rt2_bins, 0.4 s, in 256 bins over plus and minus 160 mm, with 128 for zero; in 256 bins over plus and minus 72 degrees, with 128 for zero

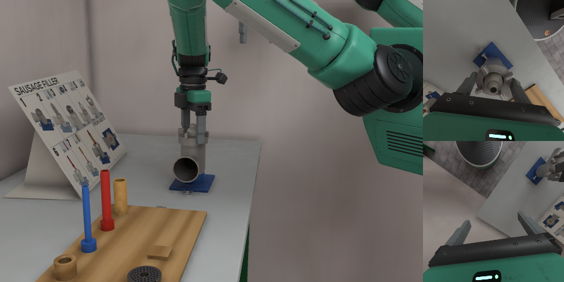R 573 75 369, 0 0 -100, 0 100 0, 110. L 488 370 130, -1 0 -100, -99 17 1, 75. Camera -384 981 393, 77 -59 -25, -61 -80 2

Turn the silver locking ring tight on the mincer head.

0 128 128 128 128 128 128 0 128 128 128 127 127 48 103
